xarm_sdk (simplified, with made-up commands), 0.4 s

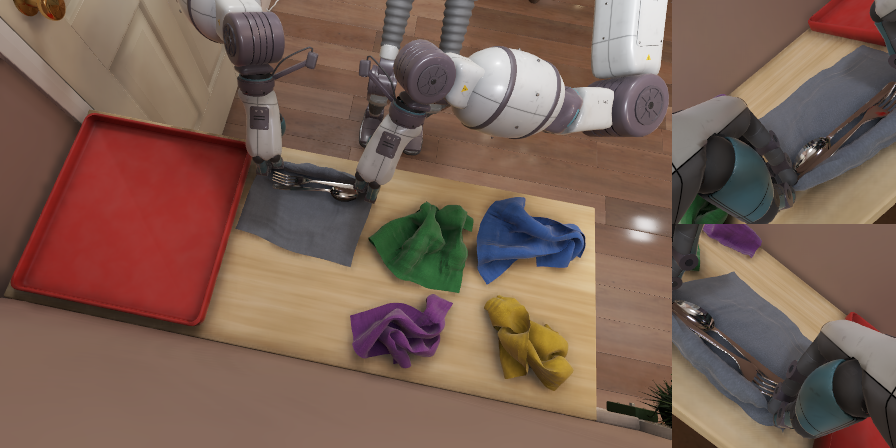R 632 -338 30, -1 0 -100, 100 7 -1, 0, tips 20 54 153, 31 62 155, 6 61 155. L 655 -129 43, -1 0 -100, -97 25 1, 0, tips 21 -51 151, 30 -68 154, 6 -65 152. Base. Camera 980 -177 765, -29 -1 -96, -14 99 3
right.set_servo_cartesian([632.4, -337.8, 29.7, -179.2, 0.0, 94.2])
right.set_gripper_position(0)
right.move_thumb(19.8, 53.9, 153.4)
right.move_index(31.2, 62.3, 154.5)
right.move_middle(5.8, 61.5, 155.2)
left.set_servo_cartesian([655.4, -129.0, 43.2, 179.6, -0.2, -104.3])
left.set_gripper_position(0)
left.move_thumb(21.2, -51.3, 151.4)
left.move_index(30.4, -68.4, 153.7)
left.move_middle(6.2, -65.0, 152.0)
base.move(0.0, 0.0, 0.0)

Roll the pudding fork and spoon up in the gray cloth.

right.set_servo_cartesian([635.4, -337.4, 39.8, -179.2, 0.0, 94.2])
right.move_thumb(24.4, 81.0, 141.9)
right.move_index(28.8, 46.3, 147.2)
right.move_middle(6.4, 52.2, 150.1)
left.set_servo_cartesian([655.4, -129.0, 43.0, 179.6, -0.2, -104.3])
left.move_thumb(24.1, -71.2, 143.1)
left.move_index(29.3, -53.4, 147.7)
left.move_middle(6.4, -62.3, 150.8)
